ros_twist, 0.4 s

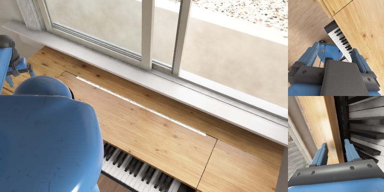R 436 -273 133, 59 -59 -55, -38 39 -84, 48. L 638 -14 360, 0 0 -100, 0 -100 0, 94. Camera -321 -333 1231, 63 -19 -76, -27 -96 1

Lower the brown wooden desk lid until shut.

right_twist: {linear: {x: -0.054, y: 0.050, z: 0.040}, angular: {x: 0.00, y: 0.00, z: 0.00}}
right_gripper: {position: 0.070}
left_twist: {linear: {x: 0.000, y: 0.000, z: 0.000}, angular: {x: 0.00, y: 0.00, z: 0.00}}
left_gripper: {position: 0.094}
